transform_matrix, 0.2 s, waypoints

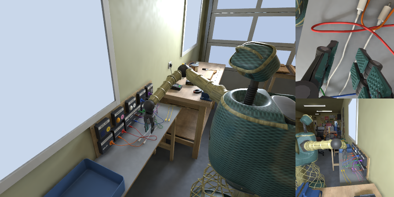R 642 -177 63, -1 1 -100, 99 -10 -1, 36. Base. Camera 325 843 942, 27 -84 -48, -96 -29 -2
matrix: 0.103 0.995 -0.006 0.642 0.995 -0.103 0.010 -0.177 0.009 -0.007 -1.000 0.063; gripper: 0.036
base: 0.000 0.000 0.000

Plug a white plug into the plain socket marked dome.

matrix: 0.105 0.995 -0.006 0.642 0.994 -0.105 0.010 -0.176 0.010 -0.007 -1.000 0.050; gripper: 0.020
